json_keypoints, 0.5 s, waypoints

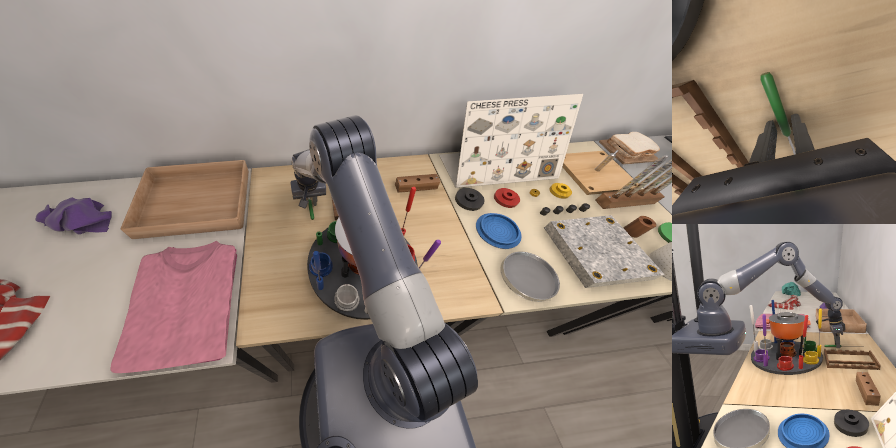R 650 162 15, 17 2 -98, -7 100 0, 24. Base. Head -7 54. Camera 14 145 764, 58 -7 -81, -12 -99 0
{"arm": {"points": [629.3, 160.5, 133.4, 651.6, 140.4, 15.2, 648.6, 184.1, 15.3]}, "base": [0.0, 0.0, 0.000], "head": [-0.120, 0.950]}

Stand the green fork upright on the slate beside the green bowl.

{"arm": {"points": [629.4, 161.0, 132.7, 650.8, 152.8, 14.5, 649.5, 172.7, 14.6]}}
